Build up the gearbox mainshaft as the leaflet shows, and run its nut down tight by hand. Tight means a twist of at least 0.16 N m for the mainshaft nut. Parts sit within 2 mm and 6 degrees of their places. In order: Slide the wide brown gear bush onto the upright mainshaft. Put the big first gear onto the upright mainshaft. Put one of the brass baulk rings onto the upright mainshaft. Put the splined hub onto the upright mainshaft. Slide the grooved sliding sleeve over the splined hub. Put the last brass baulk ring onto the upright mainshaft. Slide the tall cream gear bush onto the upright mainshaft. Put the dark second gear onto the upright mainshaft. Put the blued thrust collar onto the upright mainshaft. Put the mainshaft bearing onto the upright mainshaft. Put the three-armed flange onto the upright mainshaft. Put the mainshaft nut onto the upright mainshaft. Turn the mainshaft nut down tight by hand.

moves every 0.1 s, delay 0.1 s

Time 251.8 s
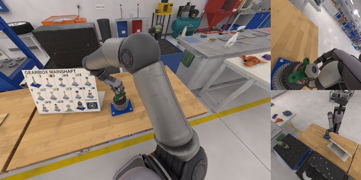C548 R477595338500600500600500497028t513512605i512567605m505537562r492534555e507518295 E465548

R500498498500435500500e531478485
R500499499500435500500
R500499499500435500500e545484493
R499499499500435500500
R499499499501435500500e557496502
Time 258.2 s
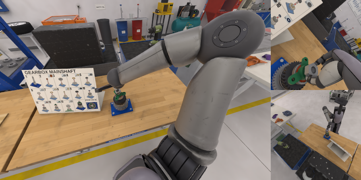C548 R477595338500600499489501599014t511521604i512557605m506538553r492536547e540511293 E465548

R499498499501566500500
R499499499500565500500e450510503
R499499499500565500500
R499499499500565500500t504520494r499501500
R499498498500565500500
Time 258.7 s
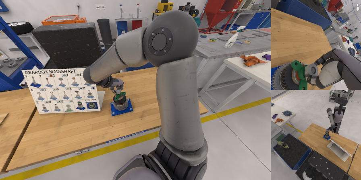C548 R477595338500600500579500561015t511520604i512557605m506538553r492536547e515512293 E465548

R499499498500565500500
R499499499500559500500e474519507
R499499499500548500500e476514501
R499498499500532500500e481509497
R499498499500517500500
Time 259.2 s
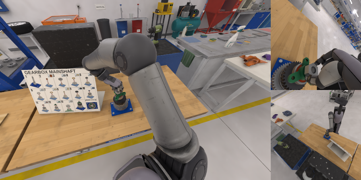C548 R477595337500600500594499467015t512521604i512557605m506538553r491536547e500521295 E465548

hold
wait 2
Rt502516496i503484495
Rt501506499i501494499
Rt500499500i500501500
Rt500498500i500502500
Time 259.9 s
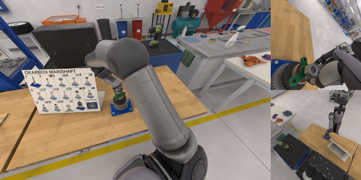C548 R477595337501600499591499457015t513520604i513559606m506538553r491536547e499522295 E465548

Rt500497500i500502500
Rt500496500i500503500
Rt500493500i500507500m500499504r500499503
Ri500506500m500500505r500499504
Ri500504500m500500505r500499504
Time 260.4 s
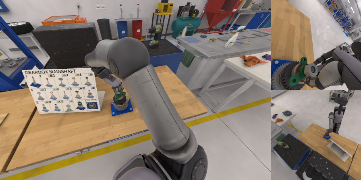C548 R477595338500600500591499458025t512514604i512566606m506537556r491536549e499522295 E465548

Ri500501500m500500505r501499505
R500500499501499500500m500499504
R499500499501491500500m500499503r500499504e494497491
R499499499500480500500r500499502
R499498499500464500500m500500501
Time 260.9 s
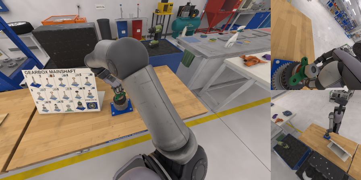C548 R477595338500600500593500464027t512512604i512567606m506536561r492534554e498522294 E465548

R500499498500450500500
R501499498500440500500e517475476
R501499498500437500500
R500499499500437500500e532475482
R499499499500437500500
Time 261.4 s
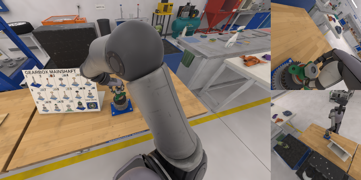C548 R477595338500600500590500543027t512512604i512567606m506536562r492534555e502513285 E465548

R499499499500437500500
R499499499500437500500e547484493
R499499499500437500500
R499499499500436501500
R500499499500436501500e562503516
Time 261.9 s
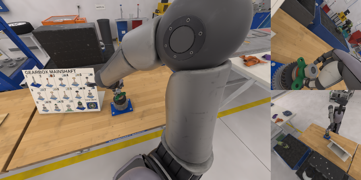C548 R477595338500600500514500599027t512512604i512567606m506536562r492534555e520505280 E465548

R500500498500437500500
R500500499500440500500e573528537
R499500500500444500500
R499499501501446500500
R499500500501447500500e562577549
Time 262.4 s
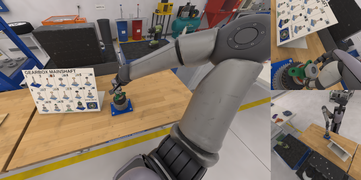C548 R476595337500600500423501564027t512512604i512567606m506536562r492534555e556518297 E465548

R499500500500446500500
R501500500500444500500
R501499500500441500500
R500499499500438501500
R499499499500436501500
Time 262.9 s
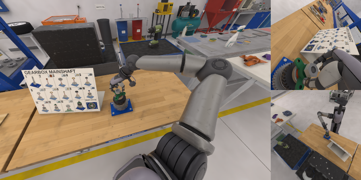C548 R477595338501600500400501492027t512512604i512567606m506536562r492534555e566541310 E465548

R498499499500436501500
R498499499500436501500
R498499498500436501500e449504518
R499500498500436501500
R499500498500436500500
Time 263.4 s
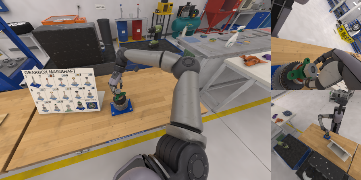C548 R476595338500600500461500408027t512512604i512567606m506536562r492534555e544545321 E465548

R500499499500436500500
R500499498500436499500
R500499498500436500500
R500499498500436500500e467488493
R500499499500439500500
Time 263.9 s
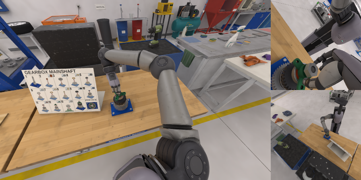C548 R477595338499600500547500412027t512512604i512567606m506536562r492534555e528545322 E465548

R500498499501449499500
R500499499500462499500t500504500i500495500
R500500499500478500500t500505500
R500501499500490500500t500505500i500494500
Rt500504500i500494500
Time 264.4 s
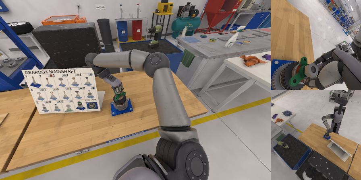C548 R477595338500600500590500457022t513515604i512563606m506536562r492534555e521541319 E465548

Rt500504500i500494500
Ri500493499
Rt500504500i500499499
Rt500504500
Rt500506499i501491498
Rt501512497i502482496m500500498r500500498
R499499498500502500500t502518495i504476493m500500497
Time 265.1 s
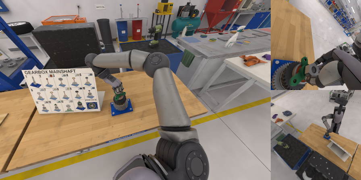C548 R477595338500600500591500458016t513520605i512560605m506536562r492534555e521541319 E465548

R499499498500510500500r500500497
R498499499500521500500t502519495m500500497
R499499499500537500500t502519494m500500497r500500498
R499499500500552500500r500500498
R499499499500561500500m500500497r500500498
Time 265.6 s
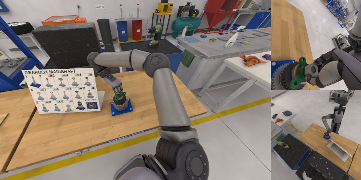C548 R477595338500600500574500432014t512520604i515557606m506536557r492534552e523542320 E465548

R499499499500563500500
R499499499500564500500m500500497r500500498
R499499499500564500500
R499499499500564500500t504519495m500501498r500501498
R499499499500564500500
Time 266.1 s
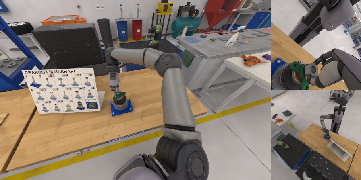C548 R477595338500600500495500400014t512521604i515557606m506536554r492534549e535542320 E465548

R499499500500564500500
R500499499500564501500
R500499499500564501500t504519494i501479493r500501499
R500499499500564501500
R499499499500563500500
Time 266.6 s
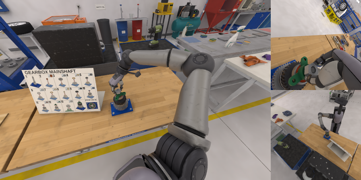C548 R477595338501600500414501449015t513520604i514557606m506537553r492535548e557538314 E465548

R498499498501563500500
R499499498501562500500e474434451
R500499498500560501500e450430443
R500499499500549501500e446445450
R500499499500536500500e461468467
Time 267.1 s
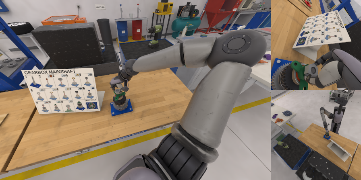C548 R476596337500600500409500542015t514520604i512556605m506537553r492536547e553516295 E465548

R500499498500527500500e480486484
R500499498500524500500e487493491
R500499498501523499500e484492490
R499499498501526499500
R499499498500539499500t501520494r500501500e449486470
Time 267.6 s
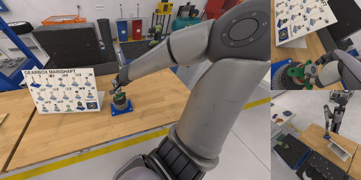C548 R477596337499600499438500579015t515520604i512557606m506537553r492536547e541507286 E465548

R499499498500552499500
R499499498500561499500e439497473
R499499498501563500500
R499499499501564500500e451510495
R499499498500564500500
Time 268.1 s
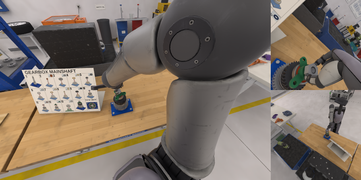C548 R477595338500600500520500598015t514520604i512557606m506537553r492537547e513505274 E465548

R499499498500564500500
R499499498499563500500e464522516
R498499498499563500500e472524526
R498499499499563500500
R499498499500563500500e482526531
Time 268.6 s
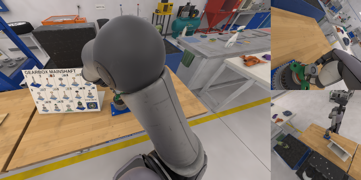C548 R477596338499600500593501537015t514520604i512557606m506537553r492537547e497514281 E465548

R498498499500559499500
R498499499500549500500
R499498499500535500500t501519494
R499498499500519500500
hold
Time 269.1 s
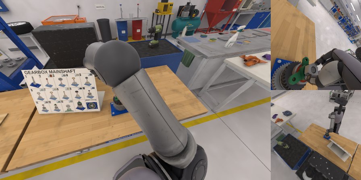C548 R477595337500600500593500462014t514521604i512557606m506537553r492537547e493522290 E465548

hold
hold
R499499498500500500500
hold
hold
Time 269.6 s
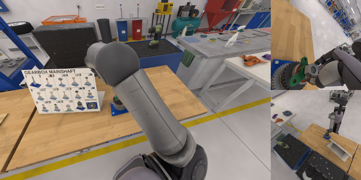C548 R477595337501600500591499458014t514520604i512557606m506537553r492537547e493522290 E465548

hold
Rt500514496i503483495
Rt500505499i501494499
Rt500499500i500501500
Rt500498500i500502500
Rt500497500i500503500
Rt500496500i500503500
Rt499493500i500509499m500499504r500499504
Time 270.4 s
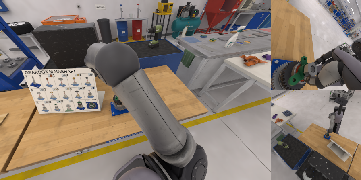C548 R477595337501600500591499458019t514518604i512561606m506537553r492537547e493522290 E465548

Ri500507499m500500505r500497505
Ri500504499m500500506r500498505
Rt499499500m500500505r500499504
R500499499500498500500i500499500m500500504r500500504
R500499500500490501500m500500503
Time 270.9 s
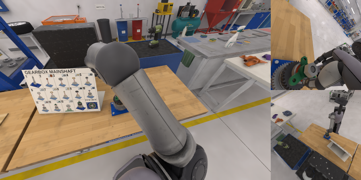C548 R477595337501600500591499459028t513512604i512567605m506537560r492534553e493522290 E465548

R500499500500478501500
R500499500500461501500
R500499499501447500500e509479474
R499498498501438500500
R500498498500435500500
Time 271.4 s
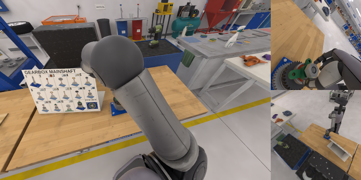C548 R477595338500600500598500519027t513512604i512567605m506537562r492534555e497515282 E465548

R500499499500435500500e530474476
R500499499500435500500
R499499499500435500500e541479488
R499499499500435500500
R499500499500435500500e549487501
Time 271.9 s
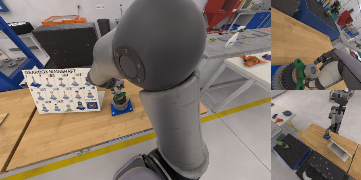C548 R477595338500600500545500589027t513512604i512567605m506537562r492534555e508507275 E465548

R499500499500435500500
R499500498500435501500e565500525
R500499499500436501500
R500499499500439501500
R500500501501442500500
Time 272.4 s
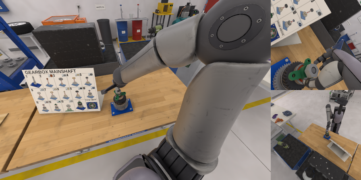C548 R477595337500600499448501586027t513512604i512567605m506537562r492534555e534505282 E465548

R499500501501444500500
R499500500500444500500e562587554
R500500500500443500500
R501499500500441501500
R501499500500438501500
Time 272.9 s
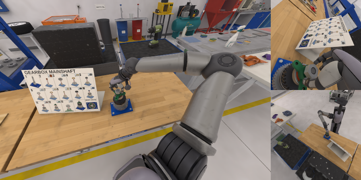C548 R476595337501600499401501515027t513512604i512567605m506537562r492534555e565535307 E465548

R499499499500436501500
R498499499500434501500
R498499499500434501500
R499499498500434501500
R499500498500434501500
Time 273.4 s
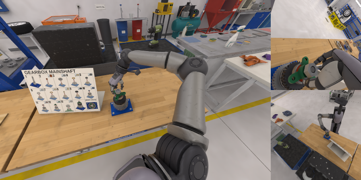C548 R477595338500600500441500419027t513512604i512567605m506537562r492534555e549544319 E465548

R499500498500438500500
R499499498500449500500e459504507
R500499498500463500500t500505500i500495500
R501500499500480500500
R501501499t500505500i500495500
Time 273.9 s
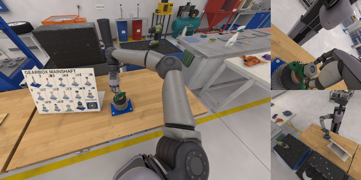C548 R477595337499600499509500400023t513515604i512563605m506537562r492534555e534546322 E465548

Rt500504500i500495500
Rt500504500i500496500
Rt500504500i500496500
Rt500504500i500501500
Rt500501500i501498500
Rt500508498i501490498m500500499r500500499
